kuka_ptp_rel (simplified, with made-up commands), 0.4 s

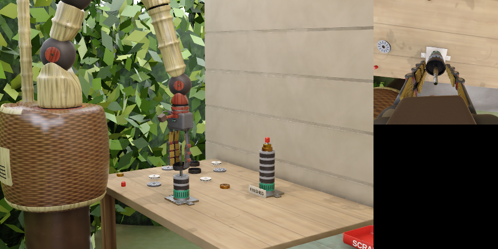R joints 38 19 43 103 0 15 -46, 377 -274 149, -1 0 -100, 14 -99 0, 57. Torso joints 446. Base. Camera -653 -1913 581, 54 83 -15, 84 -54 -1

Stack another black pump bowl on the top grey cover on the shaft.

PTP_REL {A1 -0.02, A2 2.77, A3 1.02, A4 -1.80, A5 -0.33, A6 -1.77, A7 0.34}
GRIP(71.8)
